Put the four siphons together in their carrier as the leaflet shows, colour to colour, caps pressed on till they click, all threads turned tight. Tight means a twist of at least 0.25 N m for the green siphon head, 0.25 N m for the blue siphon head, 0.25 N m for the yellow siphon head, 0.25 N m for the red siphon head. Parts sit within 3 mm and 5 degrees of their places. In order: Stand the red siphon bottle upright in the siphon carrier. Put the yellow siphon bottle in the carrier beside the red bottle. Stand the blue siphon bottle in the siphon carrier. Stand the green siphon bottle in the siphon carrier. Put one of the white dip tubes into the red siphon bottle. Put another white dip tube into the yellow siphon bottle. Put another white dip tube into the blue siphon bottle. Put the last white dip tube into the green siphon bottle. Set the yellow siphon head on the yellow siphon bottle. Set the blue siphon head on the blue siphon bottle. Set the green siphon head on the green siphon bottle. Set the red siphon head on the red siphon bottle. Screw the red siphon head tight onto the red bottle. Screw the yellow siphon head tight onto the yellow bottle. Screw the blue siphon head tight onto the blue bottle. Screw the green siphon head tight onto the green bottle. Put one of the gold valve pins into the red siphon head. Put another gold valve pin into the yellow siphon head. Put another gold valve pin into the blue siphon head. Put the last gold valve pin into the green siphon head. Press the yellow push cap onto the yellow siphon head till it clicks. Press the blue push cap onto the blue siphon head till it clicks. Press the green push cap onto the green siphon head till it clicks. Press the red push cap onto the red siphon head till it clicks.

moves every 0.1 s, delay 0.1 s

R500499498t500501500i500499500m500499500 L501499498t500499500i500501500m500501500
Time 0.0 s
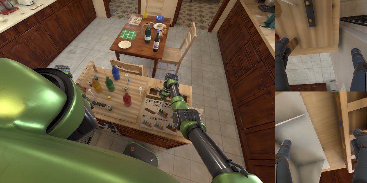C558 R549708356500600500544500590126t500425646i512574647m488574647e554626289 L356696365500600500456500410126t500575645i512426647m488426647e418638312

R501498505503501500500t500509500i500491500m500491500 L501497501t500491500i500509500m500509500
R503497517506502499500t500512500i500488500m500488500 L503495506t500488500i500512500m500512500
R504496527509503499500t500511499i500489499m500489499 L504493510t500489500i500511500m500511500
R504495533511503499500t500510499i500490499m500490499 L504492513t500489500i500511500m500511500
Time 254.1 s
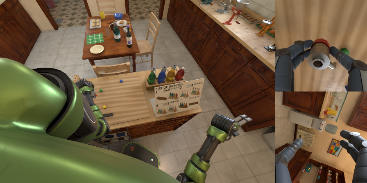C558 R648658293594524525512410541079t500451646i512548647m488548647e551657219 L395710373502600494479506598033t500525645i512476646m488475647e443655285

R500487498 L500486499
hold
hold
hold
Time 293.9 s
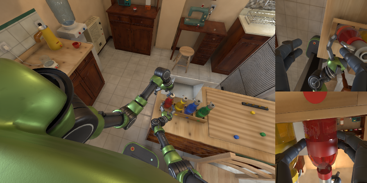C558 R564716351528520594404500529059t500463644i512538646m488540646e548656234 L545683360488599502597512480079t500549645i512452647m488452647e479649299

L509499513
L507499507
L503499502t500501500
Lt500502500
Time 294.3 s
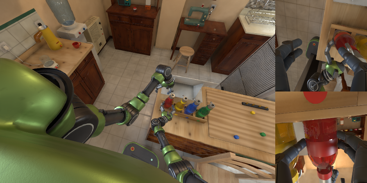C558 R564716351528520594404500529059t500463644i512538646m488540646e548656234 L547683365488599502597512480077t500546646i512452647m488452647e482646303

Lt500503500
Lt500503499
L501497499t500498499i500504500m500504500
L503488497t500489500i500512500m500512500
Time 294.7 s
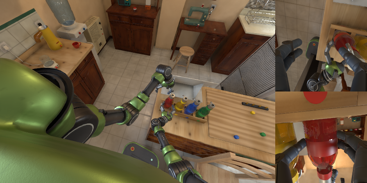C558 R564716351528520594404500529059t500463644i512538646m488539646e548656234 L547683365488599502597512480078t500547646i512452647m488452647e482646303

L508478495t500488500i500512500
R500499499 L519475489500500499500t500499500i500501500m500501500
L530479483499500497500t500491498i500507499m500507499
L539488478499500496500t500497500i500504500m500504500
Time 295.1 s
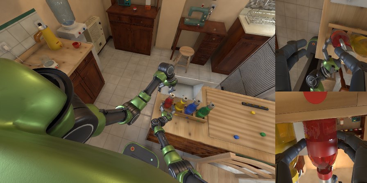C558 R564716351528520594404500529059t500463644i512538646m488539646e548656234 L551677363489599502597512480061t500539646i512461647m488461647e484645304

L542498476499500496500t500491499i500507499m500507499
L535515480499500496500t500481495i500515497m500515497
L524529486t500502500i500500501m500501500
L512535492i500496501m500496501
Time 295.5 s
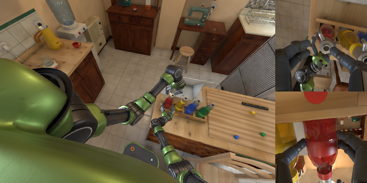C558 R564716351528520594404500529059t500463644i512538646m488540646e547656234 L563678357493600501598507480034t500524643i512473645m488473645e489643303

L505533496
L501527498
L499521499
L499513499
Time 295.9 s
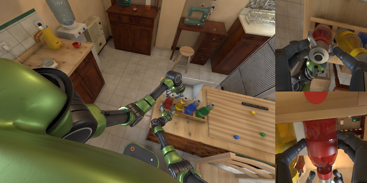C558 R564716351528520594404500529059t500463644i512538646m488539646e548656234 L566688355493600501598507480051t500535645i512467646m488466646e489644301

L499506499
hold
hold
hold
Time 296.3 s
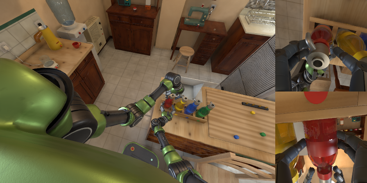C558 R564716351528520594404500529059t500463644i512538646m488540646e548656234 L566691355494600501598506480051t500535645i512466646m488466647e488644301

Lt500496500i500504500m500504500
Li500505500m500505500
Lt500496500m500505500
Lt500496500i500505500m500505500
Lt500496500i500505500m500505500
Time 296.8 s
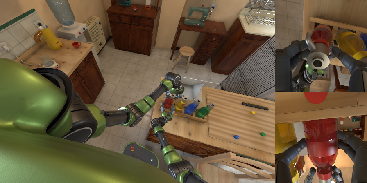C558 R564716351528520594404500529059t500463644i512538646m488540646e548656234 L566691355494600501598506480043t500531645i512471646m488471647e488644301

Lt500496500i500505500m500505500
Lt500496500i500499500m500501500
Lt500499500i500499500m500499500
Lt500490498i500509498m500509498
Lt500480493i500518495m500518495
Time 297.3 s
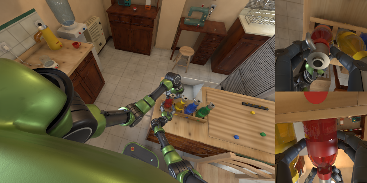C558 R564716351528520594404500529059t500463644i512538646m488539646e548656234 L566691355494600501598506480037t500527645i512472647m488472647e488644301

L499499499500501500500t500472488i500524492m500525491
L499499499500507500500
L499499499500514500500t500473488i500524492m500525491
L499499499500519500500
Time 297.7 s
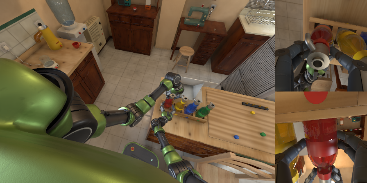C558 R564716351528520594404500529059t500463644i512538646m488539646e548656234 L566691355494600501597506476032t500524644i512475646m488475646e488644301

L499499499500521500500
Rt500529493 L499499498500522500500
L499498498500522499500
L499499499500522499500
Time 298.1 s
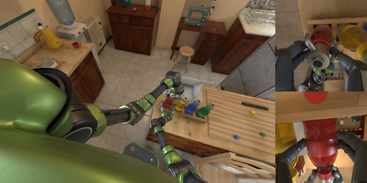C558 R564716351528520594404500529059t500463645i512538646m488539646e548656234 L565691355494600503589507455032t500524644i512475646m488475646e490643303

L499499499500522500500
L499498499500522500500
L499498499500523500500
L499498499500523500500
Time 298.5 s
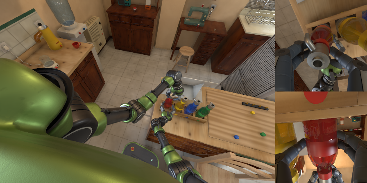C558 R564716351529520594404500529059t500463645i512538646m488539646e548656234 L565691355495600504575506435032t500524644i512475646m488475646e491641305

L499498499499523500500
L499499499500522500500
L500499499500521500500
L500499499500516500500
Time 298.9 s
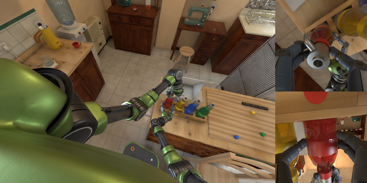C558 R564716351529520594404500530057t500463645i512538646m488539646e548656234 L565691355496600505557506418032t500524644i512475646m488476646e494638307

R500499499500500500500 L499499499500499500500
hold
hold
hold
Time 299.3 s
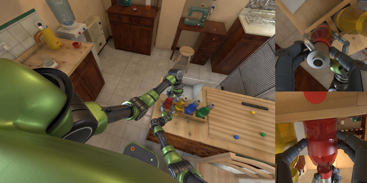C558 R564716350529520594405500530057t500463645i512537646m488539646e548656234 L565691355496600505555506417031t500524644i512475646m488476646e494638308

hold
Rt500524495i500478496m500478495
Rt500510499i500491499m500491499
Rt500499500i500501500m500501500
Rt500498500i500502500m500502500
Rt500497500i500503500m500503500
Rt500497500i500503500m500503500
Rt500490500i500509500m500509500
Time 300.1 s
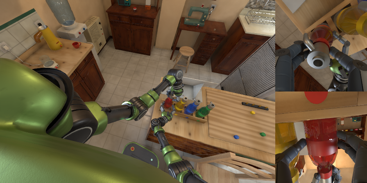C558 R564716350529520594404500530063t500461645i512540647m488541646e548656234 L565691355496600505556506417032t500524644i512475646m488476646e494638308

Ri500507500m500507500
R499500499m500504501
hold
hold
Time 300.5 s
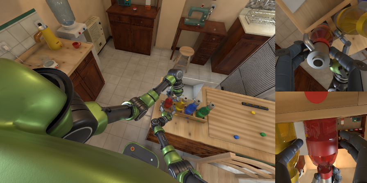C558 R564716351529520594404500530079t500451645i512547647m488549646e548656234 L565691355496600505556506417032t500524644i512475646m488476646e494638308

Rt500500501m500499500 L499497499
L499495498500501500500
L498494498
L498494497
L498497497500501500500
L499500497t500474489i500525491
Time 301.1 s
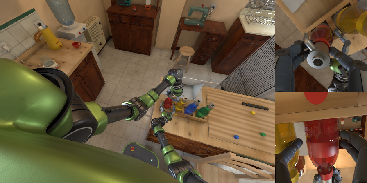C558 R564716350529520594404500530079t500451646i512548647m488548647e547656234 L565690355496600505555506417032t500524644i512475647m488476646e494638307

L499501498
hold
hold
hold
